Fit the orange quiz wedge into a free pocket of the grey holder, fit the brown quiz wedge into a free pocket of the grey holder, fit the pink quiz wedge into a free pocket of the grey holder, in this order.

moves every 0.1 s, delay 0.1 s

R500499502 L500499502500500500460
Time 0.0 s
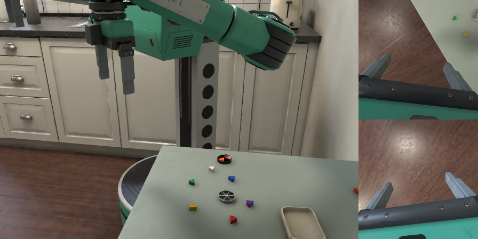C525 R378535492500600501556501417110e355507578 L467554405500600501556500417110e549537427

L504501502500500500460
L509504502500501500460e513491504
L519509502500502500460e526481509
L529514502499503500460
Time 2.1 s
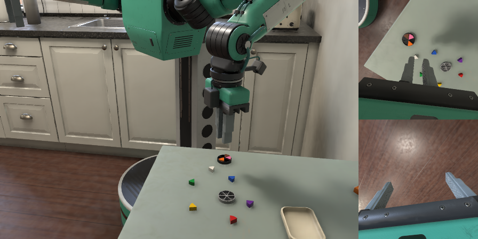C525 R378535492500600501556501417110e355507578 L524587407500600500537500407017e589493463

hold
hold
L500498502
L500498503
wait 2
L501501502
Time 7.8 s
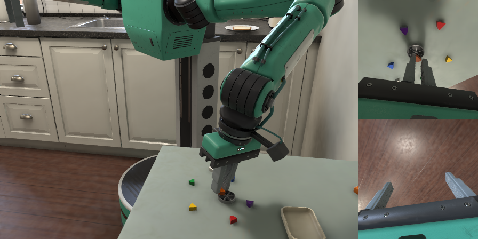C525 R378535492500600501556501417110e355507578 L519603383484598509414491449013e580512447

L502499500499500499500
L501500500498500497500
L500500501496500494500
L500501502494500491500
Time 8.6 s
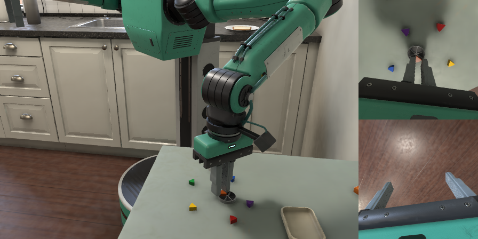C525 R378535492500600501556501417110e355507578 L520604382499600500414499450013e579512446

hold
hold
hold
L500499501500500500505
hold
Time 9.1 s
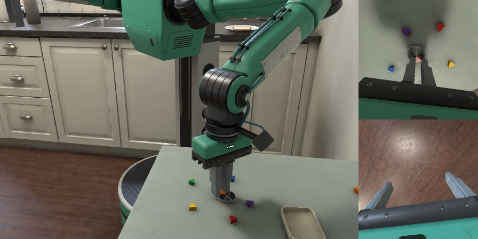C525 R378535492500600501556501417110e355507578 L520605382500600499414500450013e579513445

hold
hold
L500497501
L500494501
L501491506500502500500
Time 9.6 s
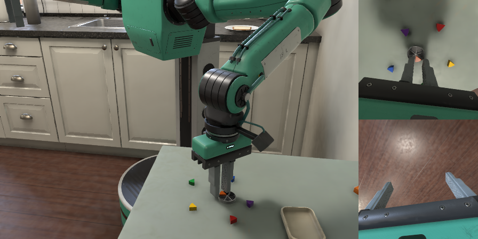C525 R378535492500600501556501417110e355507578 L520604382500600499414500450018e579513445

L503489513500506500500
L506489524500512500500
L510491537500518500500
L512494548500523500500
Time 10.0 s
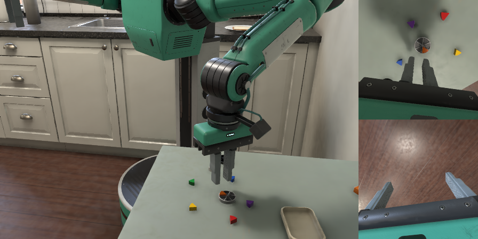C525 R378535492500600501556501417110e355507578 L521601389500600499408500461018e582509449

L513496555500527500500e519479528
L513498554501527500500
L512500549501525500500
L510503538501519500500
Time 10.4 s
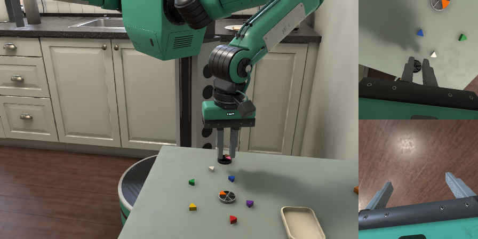C525 R378535493500600501556501417110e355507578 L527600414500600499400500503018e591497464

L506506525501512500500
L503506513500506500500
L501502506500502500500
L501499502
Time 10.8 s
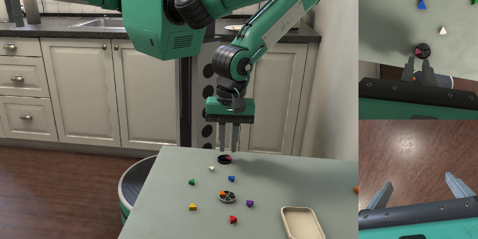C525 R378535492500600501556501417110e355507578 L529602421500600499401500515018e592495466

hold
L500499501
L500501500
L500504499500499500500
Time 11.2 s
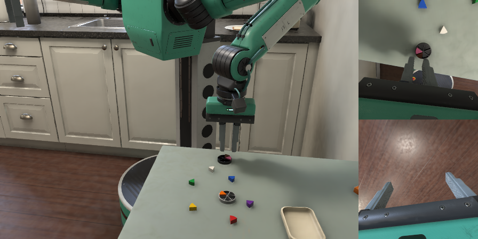C525 R378535492500600501556501417110e355507578 L529602421500600500401500515018e592495466

L500505500
L500504501
L500503501
hold
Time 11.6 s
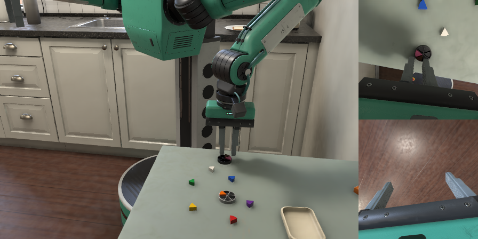C525 R378535492500600501556501417110e355507578 L529604420500600500401500514018e591495465

L500500501
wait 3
L501498502
hold
hold
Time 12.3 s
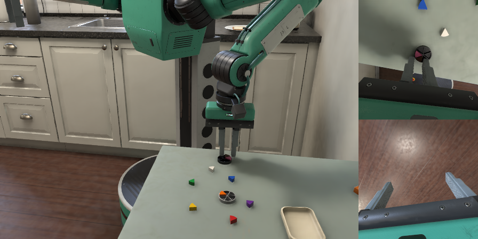C525 R378535492500600501556501417110e355507578 L529605420500600500401500514018e591496465

L500500501
hold
hold
hold
L500499501500500500497
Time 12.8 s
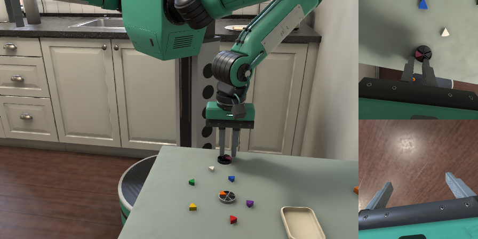C525 R378535492500600501556501417110e355507578 L529605420500600500401500514018e591496465

L500499501500500500496
hold
L500498502500500500497
hold
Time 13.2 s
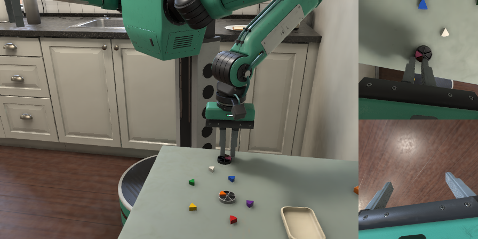C525 R378535492500600501556501417110e355507578 L529605420500600500401500514012e591496465

L500497501
L500496501
L501496501
L501497501
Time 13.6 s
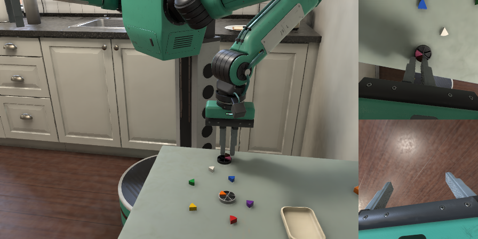C525 R378535492500600501556501417110e355507578 L529604420500600500401500514012e591495465

hold
L500498501
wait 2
L500495501
L500492501500499500500
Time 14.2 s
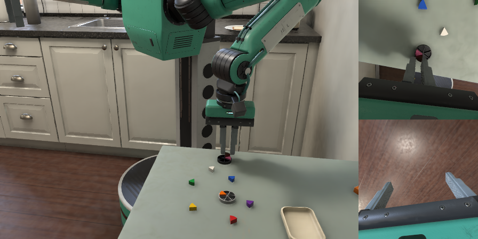C525 R378535492500600501556501417110e355507578 L529603420500600500401500514012e591495465

L500491499500493500500
L500492496500486500500
L500494491501475500500
L499495487502465500500e497508492
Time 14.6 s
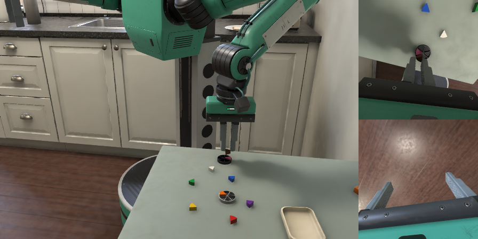C525 R378535492500600501556501417110e355507578 L529600419500600500400500504012e592495466

L497496484502456500500e497511490
L497496483502452500500
L497496482502450500500
L497496482502450500500
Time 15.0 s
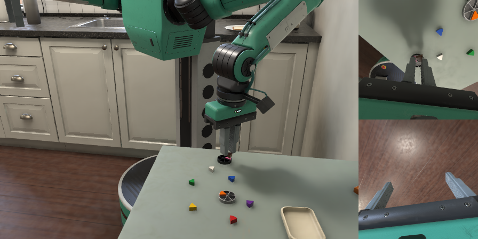C525 R378535492500600501556501417110e355507578 L528599411499600504422502438012e590498462

L497497481502450501500
L497497481502450502500
L497497481501450503500
L497498481501449503500
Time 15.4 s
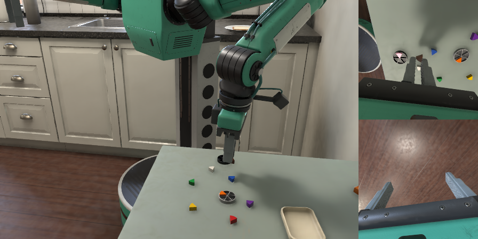C525 R378535492500600501556501417110e355507578 L526598404495600505477504403012e588499459

L497498480501449503500
L497498480500450502500
L497499480499450502500e495504493
L497500480499450503500e495504493
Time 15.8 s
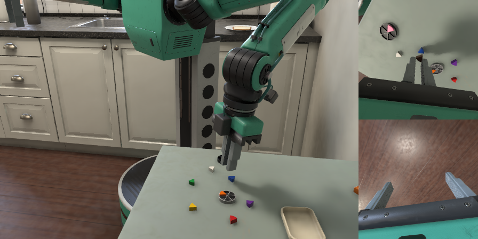C525 R378535492500600501556501417110e355507578 L525598393489599499558506418012e586499456

L497500479499450503500e494504492
L499500479498449503500
L499500480497449502500
L499500480497451502500
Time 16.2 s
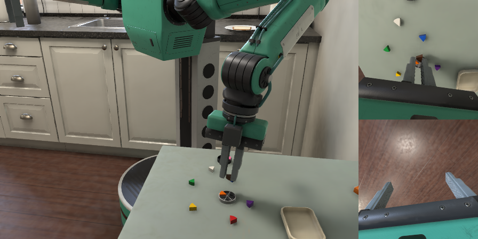C525 R378535492500600501556501417110e355507578 L524599385489599490595507471012e584500454

L499501482498455502500
L500502485498462501500
L500503490498473500500
L501503495499484500500
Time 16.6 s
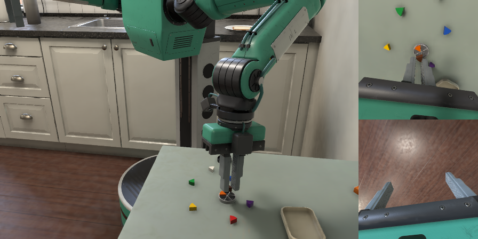C525 R378535492500600501556501417110e355507578 L524600377497598482593509536012e580502449

L501501499499493500500
L501499501499498500500
hold
L500499501
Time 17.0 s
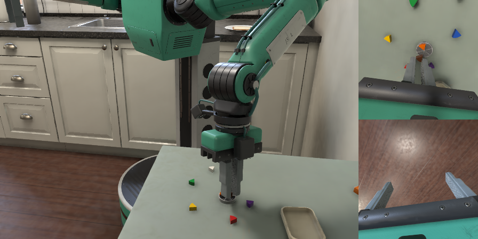C525 R378535492500600501556501417110e355507578 L524601375500598481587510549012e579503448

hold
L500502502499499499500
L500504503498498499500
L500503503
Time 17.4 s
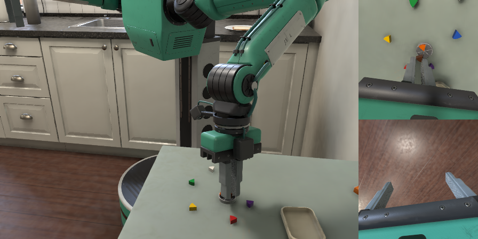C525 R378535492500600501556501417110e355507578 L524602375501598480586509550012e579503448

L500502502
L500500502500500499500
L500499503
L500499503501500500500
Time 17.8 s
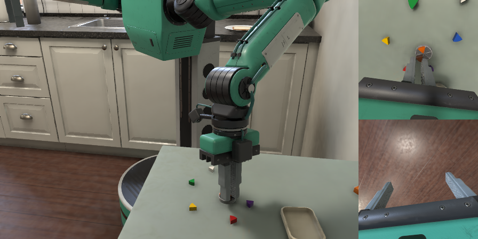C525 R378535492500600501556501417110e355507578 L524603376502598479586509550012e579504447

L501500503503500500500
L501501501507500500500
L500501500511500500500
L500502500511500500500
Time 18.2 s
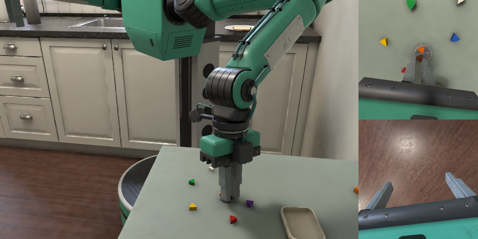C525 R378535492500600501556501417110e355507578 L524604376502599487586505551012e578505446

L500502501509500500500
L500501501505500500500
L500500501502500500500
hold
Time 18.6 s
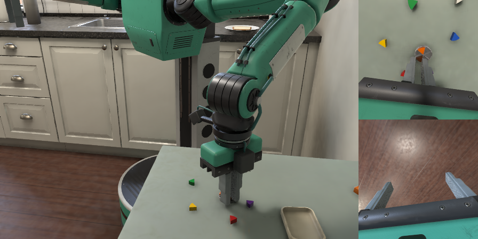C525 R378535492500600501556501417110e355507578 L524605376502600498586499551012e576510444

hold
hold
L500498501500500500505
hold
hold
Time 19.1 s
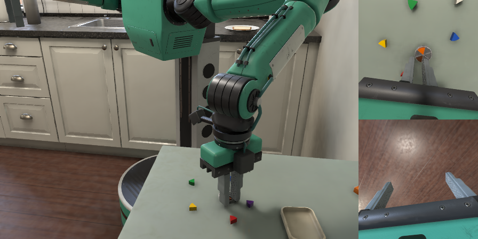C525 R378535492500600501556501417110e355507578 L524605376502600499586499551017e576510443

hold
L500497501
L500494501
L501491506499499500500
L503489513500497500500
L505490524500494501500
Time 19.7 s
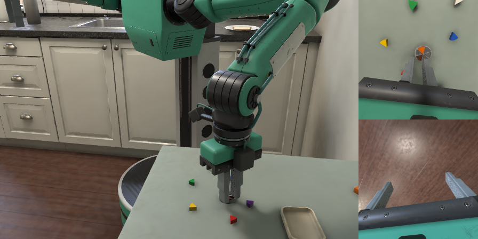C525 R378535492500600501556501417110e355507578 L524603376502600498586499552017e576509444

L507491537500491501500
L509493549501488501500e514473522
L510495556501486501500e514471525
L511498556501487501500e513475525
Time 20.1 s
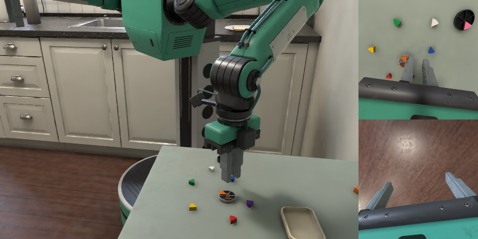C525 R378535492500600501556501417110e355507578 L526600391501600499578500562017e581498452

L510501551501488501500e508477521
L507503539501490501500e504484514
L504506525501494501500
L502506513501497501500
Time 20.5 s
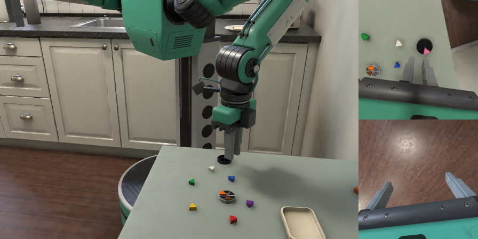C525 R378535493500600501556501417110e355507578 L530600412500600499566500575017e585488461

hold
L501499502
L500498502
hold
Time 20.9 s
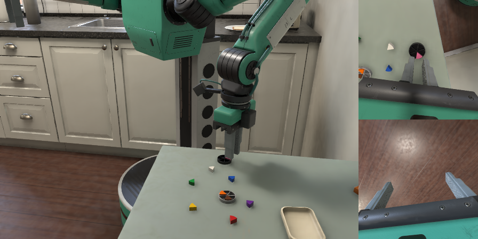C525 R378535492500600501556501417110e355507578 L531602415499600500564500577017e586487462

L500501501
L500504502
L501505502499500499500
L501504502
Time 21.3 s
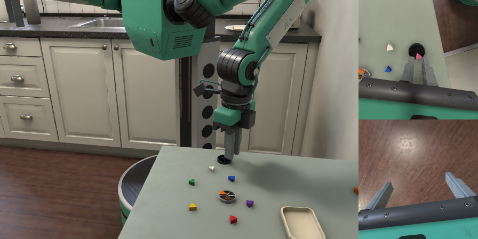C525 R378535492500600501556501417110e355507578 L531603415499600500564500577017e585487462

L500502501
L500501501
hold
hold
